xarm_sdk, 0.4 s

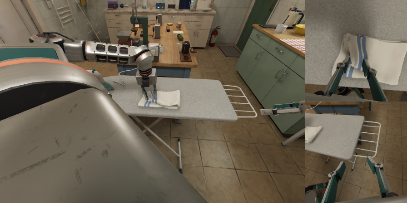R 741 26 1009, 22 61 -77, 94 -34 0, 72. L 460 519 913, 17 2 -99, 69 -71 11, 42. Camera 93 63 1430, 46 55 -69, 77 -64 0
right.set_servo_cartesian([740.7, 25.7, 1008.9, -179.6, -40.0, 69.8])
right.set_gripper_position(427)
left.set_servo_cartesian([460.1, 518.9, 913.5, 173.8, -7.7, 45.0])
left.set_gripper_position(248)

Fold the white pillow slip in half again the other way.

right.set_servo_cartesian([740.5, 25.5, 1009.1, -179.6, -40.0, 69.8])
left.set_servo_cartesian([456.5, 523.2, 905.7, 173.8, -7.8, 45.0])
left.set_gripper_position(189)
